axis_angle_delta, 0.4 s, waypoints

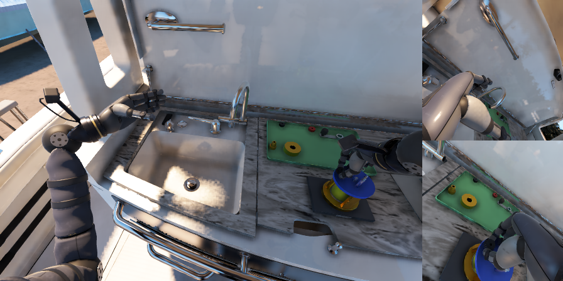R 470 -306 121, 0 1 -100, 99 -15 -1, 7, tips 17 32 124, 15 63 125, 7 45 62, -10 43 56, -22 41 51. L 519 204 256, 14 -99 7, -99 -13 7, 96, tips 15 12 123, 21 -106 124, 4 -106 125, -13 -107 122, -28 -104 102. Base. Camera 130 10 543, 69 9 -72, 12 -99 0

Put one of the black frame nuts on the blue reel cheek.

right position: 0.0 0.0 0.0; rotation: -0.01 0.00 -1.00 35.2; gripper: 0.0; thumb: 0.0 1.2 -0.3; index: 0.2 -1.3 -0.4; middle: 0.0 0.0 0.0; ring: 0.0 -0.1 0.0; little: 0.0 0.0 0.0
left position: 0.0 0.0 0.0
base: 0.0 0.0 0.0
